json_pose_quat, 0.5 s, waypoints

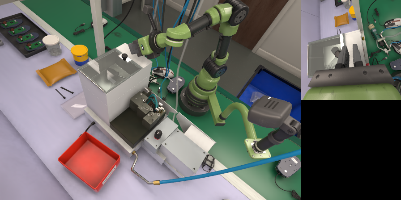R 349 11 348, 60 -48 -64, -70 -70 -14, 14. Camera 385 543 768, -15 -57 -81, -99 7 13
{"arm": {"position": [0.349, 0.011, 0.348], "rotation": [0.103, 0.823, -0.375, 0.414], "gripper": 0.014}}

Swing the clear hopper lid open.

{"arm": {"position": [0.369, 0.018, 0.343], "rotation": [0.058, 0.811, -0.390, 0.432]}}
